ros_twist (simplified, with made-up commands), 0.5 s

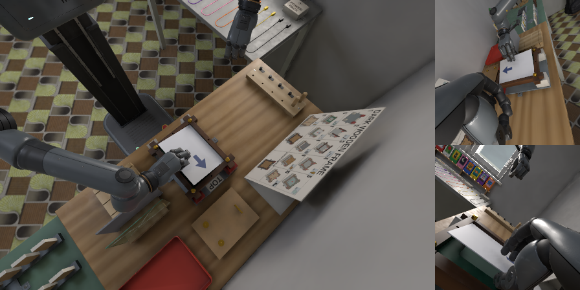R 602 -9 98, 0 43 -90, -2 90 43, 30, tips 17 22 124, 25 68 125, 6 68 124, -13 41 66. L 478 347 246, -1 0 -100, -51 86 0, 0, tips 15 -42 106, 24 -51 108, 6 -44 69, -13 -41 62. Base. Camera 817 -63 805, -22 26 -94, 68 74 4

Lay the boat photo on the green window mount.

right_twist: {linear: {x: 0.000, y: -0.035, z: -0.012}, angular: {x: 0.00, y: 0.00, z: 0.00}}
right_gripper: {position: 0.030}
right_thumb: {thumb_x: -0.002, thumb_y: 0.000, thumb_z: 0.000}
right_index: {index_x: 0.000, index_y: 0.000, index_z: 0.000}
right_middle: {middle_x: 0.000, middle_y: 0.000, middle_z: 0.000}
right_ring: {ring_x: 0.001, ring_y: -0.001, ring_z: 0.003}
left_twist: {linear: {x: 0.000, y: 0.000, z: 0.000}, angular: {x: 0.00, y: 0.00, z: 0.00}}
left_gripper: {position: 0.000}
left_thumb: {thumb_x: 0.000, thumb_y: 0.000, thumb_z: 0.000}
left_index: {index_x: 0.000, index_y: 0.000, index_z: 0.000}
left_middle: {middle_x: 0.000, middle_y: 0.000, middle_z: 0.000}
left_ring: {ring_x: 0.000, ring_y: 0.000, ring_z: 0.000}
cmd_vel: {linear: {x: 0.000, y: 0.000}, angular: {z: 0.000}}
